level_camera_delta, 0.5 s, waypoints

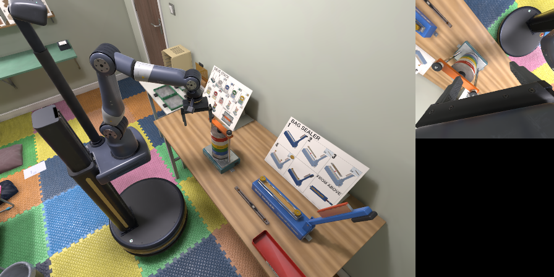R -91 692 782, 0 100 0, -99 0 -14, 110. Base. Camera 1051, -5 72 69, 100 6 0

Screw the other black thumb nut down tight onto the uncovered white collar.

done
